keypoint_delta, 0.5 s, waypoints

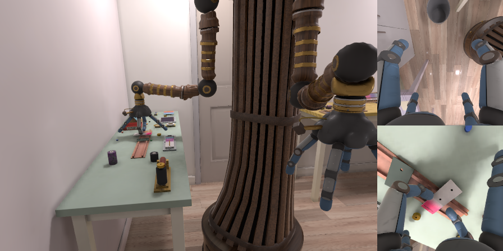R -307 420 1363, 1 100 0, 2 0 100, 49, tips 0 -34 163, 146 0 158, 0 34 163, -146 0 157. L 352 299 494, 0 100 0, -74 0 67, 195, tips 0 110 179, 110 0 179, 0 -110 179, -110 0 179. Base. Camera 445, -1 27 96, 100 4 0

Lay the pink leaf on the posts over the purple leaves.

R500506499498501502498500502t500500500i499500500m500500500r500500500 L500500500 B500500500
